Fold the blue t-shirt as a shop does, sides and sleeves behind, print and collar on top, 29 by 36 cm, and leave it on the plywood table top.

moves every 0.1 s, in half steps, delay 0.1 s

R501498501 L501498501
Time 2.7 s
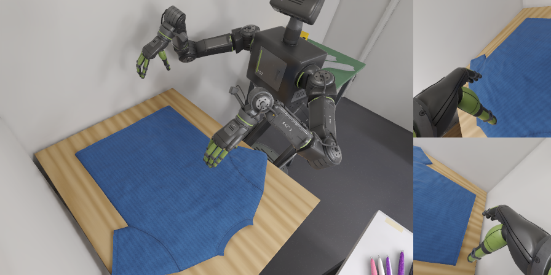C548 R459651479500600500416500446096t515488623i521606624m504606625r487607622l472604602e488661540 L524665386499600501585500553096t515512623i521394624m504394625r487393622l472396602e608657382

B501505506
B505517520
B509532537
B511543550
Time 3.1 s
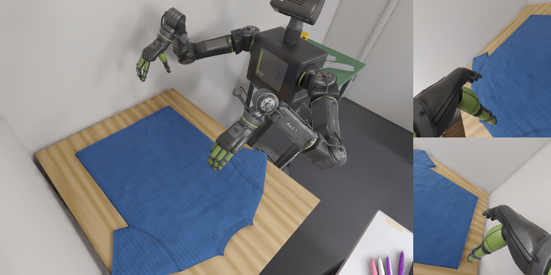C548 R460651475500600499417499444096t515488623i521606624m504606625r487607622l472604602e488661534 L527665383500600500584500555096t515512623i521394624m504394625r487393622l472396602e612657379

L509504486 B511546553
B510540546
R500496514 B506526531
hold
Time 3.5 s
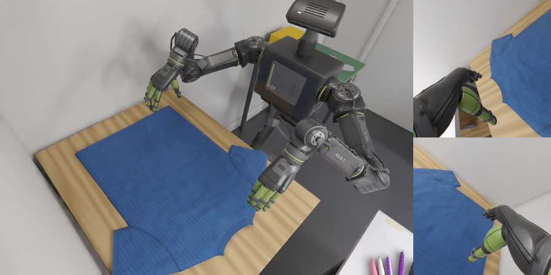C548 R477651429499600501427500431096t515488623i521606624m504606625r487607622l472604602e492661499 L557666349499600502574500568096t515512623i521394624m504394625r487393622l472396602e638657364

hold
hold
hold
hold
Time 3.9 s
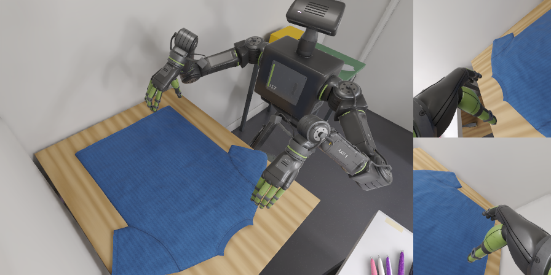C548 R475651432500600499428500431096t515488623i521606624m504606625r487607622l472604602e493661496 L557664352500600500573500568096t515512623i521394624m504394625r487393622l472396602e640657363

hold
hold
hold
hold
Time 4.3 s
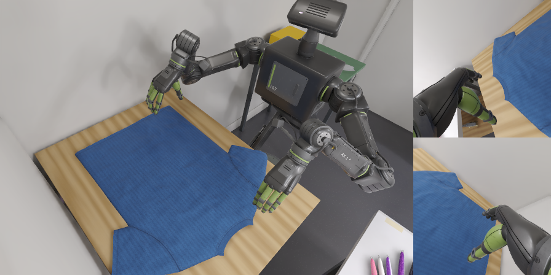C548 R477651429500600500428500431096t515488623i521606624m504606625r487607622l472604602e493661495 L558665350499600501573500568096t515512623i521394624m504394625r487393622l472396602e641657363

hold
R501496501 L501496501
R501486501e500488500 L501486501e497488500
R501470501e500472500 L501470501e499472501
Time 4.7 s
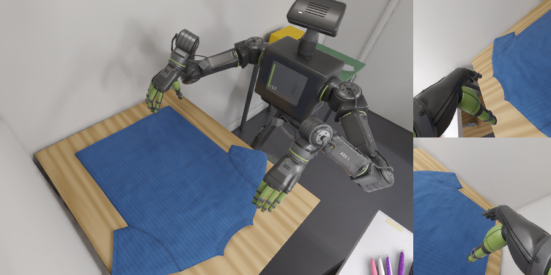C548 R477650430500600500428500431096t515488623i521606624m504606625r487607622l472604602e493661495 L558665350500600501573500568096t515512623i521394624m504394625r487393622l472396602e641657363

R500456503e500458500 L500454503e500458500
R501452501e500454497 L500452503e497454500
R501456501e500458497 L501456501e497458500
R503466503e501466501 L501466501e500466500
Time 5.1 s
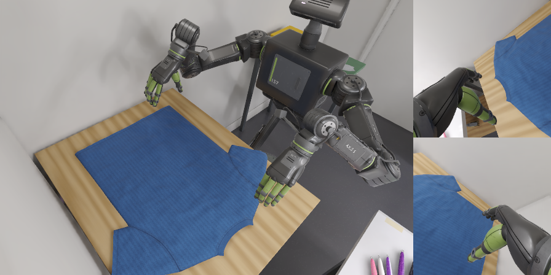C548 R477641429500600500428500431096t515488623i521606624m504606625r487607622l472604602e493653495 L558656350499600501573500568096t515512623i521394624m504394625r487393622l472396602e641649362

R501482504 L501482501
R500494503
hold
hold
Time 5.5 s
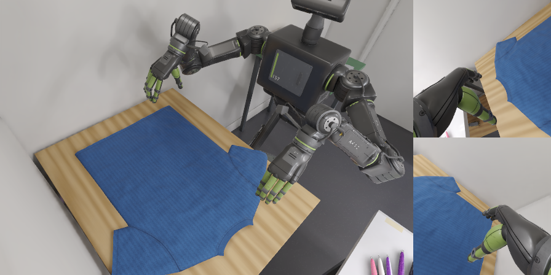C548 R477639430500600500428500431096t515488623i521606624m504606625r487607622l472604602e493648495 L558653350500600501573500568096t515512623i521394624m504394625r487393622l472396602e641645363

hold
R498506518t500504501i500496501m500495500r500495500l500497502e494502520 L504500519500504500500t500496501i500504501m500505500r500505500l500503502
R495514535t500512501i500488501m500488500r500488500l500491505e486502546 L505504534500510500500t500489501i500512501m500512500r500512500l500509505
R491518549t500511501i500486501m500488500r500488500e484504562 L506506544500512500500i500514501m500512500r500512500
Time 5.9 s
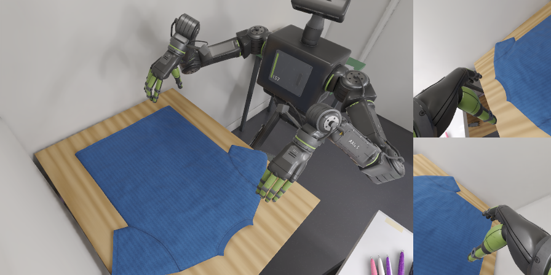C548 R476639430500600500428500431096t515489623i521605625m504605625r488606622l472604603e493648497 L558653351499600501574500567096t515511623i521395625m504395625r488394622l472396603e641645363

R491522552t500513500i500488500m500488500r500488500l501491504e487508568 L507508548500512500500t500487500i500512500m500512500r500512500l501509504
R490526553t500512500i500489500m500488500r500488500l501490503e488504577 L508514553500514500500t500488500i500511500m500512500r500512500l501510503
R490530556t500512500i500489500m500488500r500488500l500490502e492506579 L508518553500516500500t500487500i500511500m500512500r500512500l500510502
R490534559t500511500i500490500m500488500r500489500l500492501e499516575 L510520554500518500500t500488500i500510500m500511500r500511500l500508501
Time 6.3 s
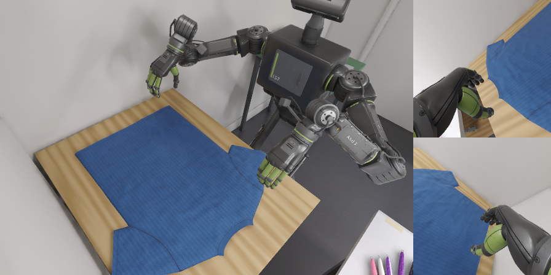C548 R474645443499600500428499431065t515507624i521586626m504587625r488587622l473589609e490649512 L560656363499600500581500559065t515494624i521414626m504413625r488413622l473411609e644647363

R490536559t500511500i500496500m500498500r500495500l500495500 L510522557500518500500t500489500i500504500m500502500r500505500l500505500
R490540562t500502500i500497500m500496500r500496500l500496500 L510526560500520500500t500498500i500503500m500504500r500504500l500504500
R491544563500502497500t500503500i500496500l500497500 L511532561500522500500t500494499i500506499m500503499l500503500
R490546562t501517497i500488498m500492499l500498500 L511534561500522500500t501480496i500514498m500509499l500502500
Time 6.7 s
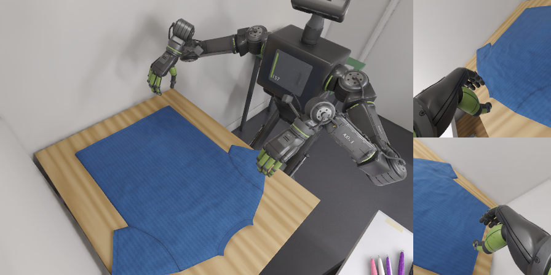C548 R472653454499600500428499431048t515517624i521579626m504581625r488580622l473582609e491654528 L561661373499600500588500548048t515483624i521421626m504419625r488420622l473418609e647650364

R490550562t500507499i500496499m500498499 L511538561500522500500t500495500i500503500m500501500
R491554561t500496500i500503500m500501500 L511542561501522499500t500506501i500495501
R491556558i500507501 L511544558501522499500
R493558556 L511546556500522500500
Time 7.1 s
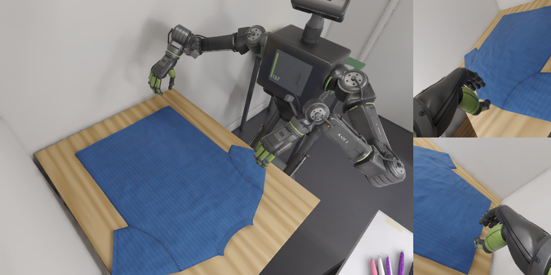C548 R469665468500600500427500431040t515521624i521575625m504577625r488578622l473580609e496657547 L564671388500600500595500531040t515479624i521425626m504423625r488422622l473420609e650655365

R494560555 L513548554500522500500
R493558551e539484573 L513548554500522500500
R494558547e538484563 L511548550500522500500t500501500
R501502504 L498482489500494500500
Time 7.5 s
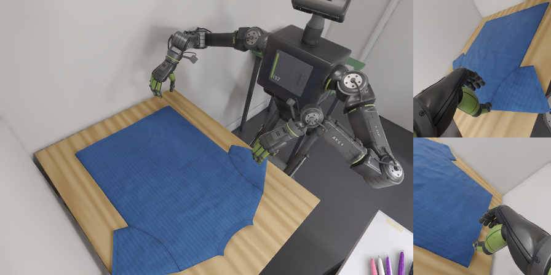C548 R468674476500600500427500431046t515516624i521577625m504578625r488578622l473580609e503655561 L567682400500600500599500515046t515483624i521422626m504422625r488422622l473420609e652660367

hold
hold
hold
hold
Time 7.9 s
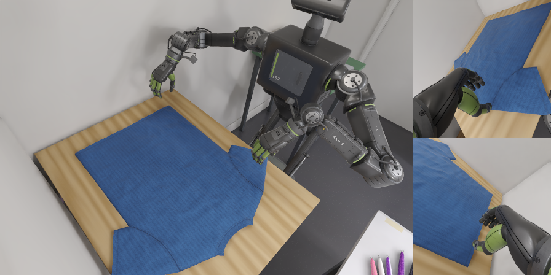C548 R468675476500600500427500431046t515516624i521577625m504578625r488578622l473580609e503655562 L566679397500600500598500519046t515484624i521422626m504422625r488422622l473420609e652659367

B500503501
B500513501
B500527500
B500536499
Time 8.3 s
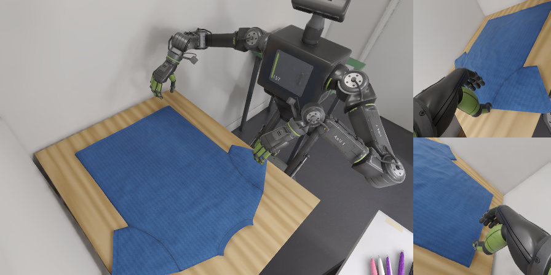C548 R470676475501600500427500431046t515516624i521577625m504578625r488578622l473580609e504655560 L567678395500600500598500520046t515484624i521422626m504422625r488422622l473420609e653659366

R512492489 B500534500
B500521500
hold
hold
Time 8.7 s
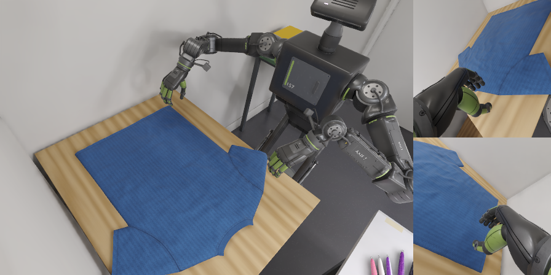C548 R481674463499600501428500431046t515516624i521577625m504578625r488578622l473580609e513656550 L578679384499600501598500520047t515484624i521422626m504422625r488422622l473420609e663659356

hold
hold
R512492492
hold
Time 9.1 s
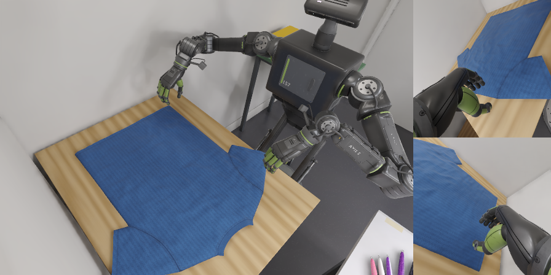C548 R478675467500600500427500431046t515516624i521577625m504578625r488578622l473580609e513656551 L575678387500600500598500520047t515484624i521422626m504422625r488422622l473420609e662659356

hold
hold
hold
R500500506 L501498504
